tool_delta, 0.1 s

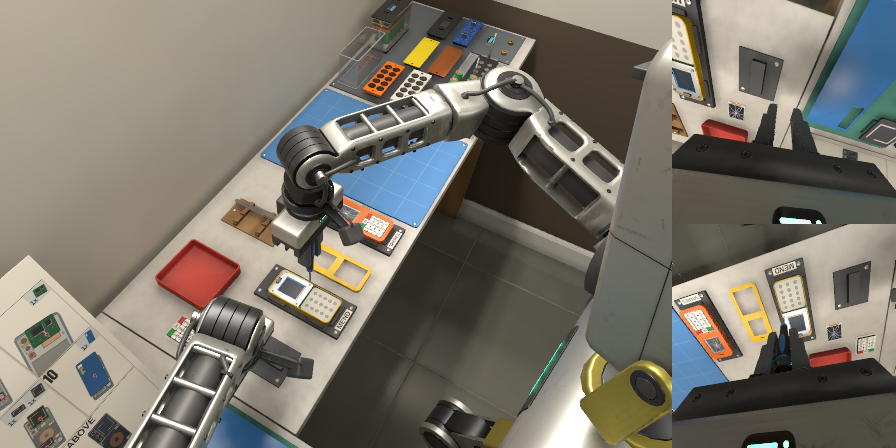R -22 647 440, 0 100 0, -54 0 -84, 16. L -118 698 274, -10 98 18, -47 11 -87, 20. Base. Camera 759, 2 79 61, 100 -3 0

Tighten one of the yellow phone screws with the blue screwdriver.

R501500501500500446484 B500500500
